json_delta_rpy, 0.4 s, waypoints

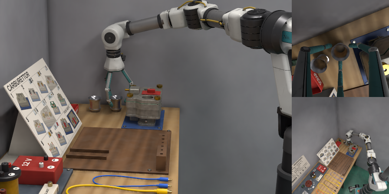R 223 -837 38, -10 -8 -99, -10 99 -7, 67, tips 0 -40 200, 35 20 200, -35 20 200. Base. Camera 1109 966 644, -48 -83 -28, -87 49 2

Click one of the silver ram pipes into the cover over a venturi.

{"arm": {"position": {"x": 0.1, "y": 0.1, "z": -5.2}, "rotation": {"roll": 0.0, "pitch": -0.1, "yaw": 0.0}, "grip": 0.29, "thumb": {"thumb_x": 0.0, "thumb_y": 8.5, "thumb_z": 0.0}, "index": {"index_x": -8.1, "index_y": -4.8, "index_z": 0.0}, "middle": {"middle_x": 7.8, "middle_y": -3.7, "middle_z": 0.0}}, "base": {"forward": 0.1, "left": 0.0, "turn_left": 0.0}}
